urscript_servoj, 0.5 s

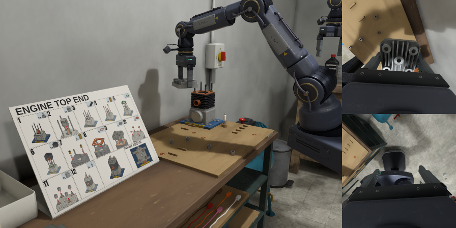R joints -14 5 20 99 -18 88 36, 340 -124 1210, 0 0 -100, 0 -100 0, 110. L joints 25 27 -13 66 -11 76 58, 454 535 1088, 0 0 -100, 100 4 0, 94. Torso joints 576. Base. Camera -724 959 1298, 92 -28 -27, -29 -96 0
servoj([-0.2443, 0.0857, 0.3440, 1.7349, -0.3182, 1.5307, 0.6363]) # right
rq_move(0) # right
servoj([0.4279, 0.4779, -0.2237, 1.1435, -0.1886, 1.3295, 1.0197]) # left
rq_move(38) # left
set_torso([0.576])
set_base([0.000, 0.000, 0.0000])

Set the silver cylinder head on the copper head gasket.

servoj([-0.2441, 0.0844, 0.3439, 1.7363, -0.3174, 1.5301, 0.6360]) # right
servoj([0.1574, 0.5624, -0.2878, 1.1003, -0.1774, 1.3585, 1.6939]) # left
rq_move(67) # left
set_base([0.000, 0.000, -0.0002])
